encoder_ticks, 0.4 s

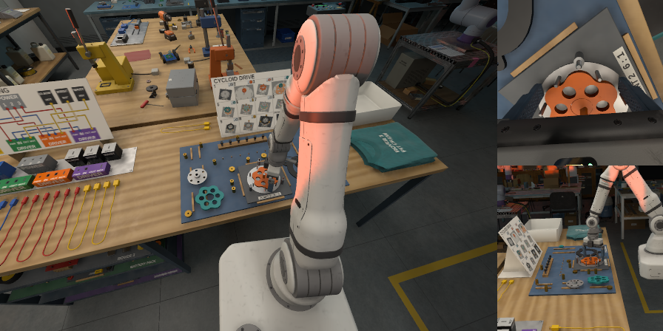R joints 2 26 133 0 20 110, 437 -16 39, 0 0 -100, -93 38 0, 110. Torso joints 544. Base. Head -6 52. Camera -2 142 708, 61 -7 -79, -11 -99 0
2076,2348,3564,2048,2277,3299,110,544,0,0,2048,1975,2638

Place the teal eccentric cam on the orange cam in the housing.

2075,2325,3562,2047,2302,3300,110,544,0,0,2048,1974,2638
